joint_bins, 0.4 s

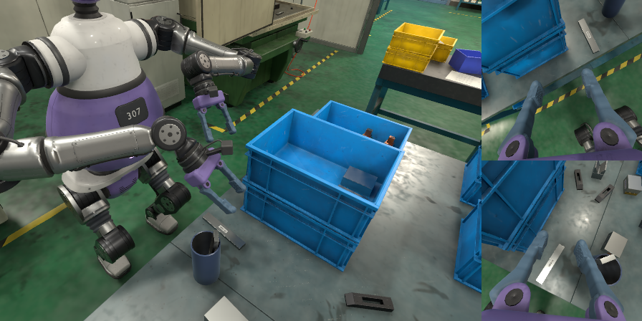R joints 84 32 -84 90 -123 58 54, 662 -103 184, 64 27 -72, 24 -96 -15, 47. L joints 71 34 -71 126 -134 92 67, 474 82 185, 60 -18 -78, -28 -96 1, 67. Torso joints 151. Camera 917 -476 669, -42 65 -64, 81 59 6

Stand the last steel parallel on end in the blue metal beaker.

127 91 122 74 156 165 126 120 121 172 141 159 126 108 116 179 128
